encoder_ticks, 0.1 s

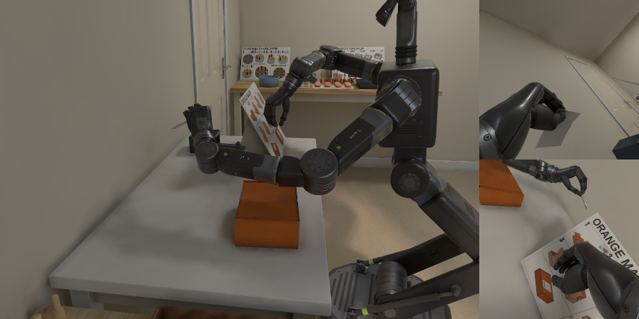R joints 108 27 -95 111 76 -58 44, 447 34 961, 0 0 -100, 67 74 0, 10, tips 15 35 124, 21 60 125, 4 60 125, -12 60 122, -27 62 110. L joints 50 49 -31 63 -6 57 78, 628 316 1037, 59 -78 -19, -11 15 -98, 0, tips 15 -43 123, 21 -54 125, 4 -53 125, -13 -51 121, -28 -51 109. Torso joints 232. Base. Camera 57 1375 1330, 36 -87 -35, -93 -38 -1
3280,2351,967,3316,2911,1391,2549,10,15,35,124,21,60,125,4,60,125,-12,60,122,-27,62,110,2620,2601,1700,2760,1975,2699,2930,0,15,-43,123,21,-54,125,4,-53,125,-13,-51,121,-28,-51,109,232,0,0,2048

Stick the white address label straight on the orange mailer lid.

3280,2352,967,3317,2910,1391,2549,10,15,34,124,21,60,125,4,60,125,-12,61,122,-27,62,110,2620,2601,1700,2761,1975,2698,2930,0,16,-53,120,20,-45,121,4,-52,124,-12,-49,120,-28,-51,109,232,-21,52,2101
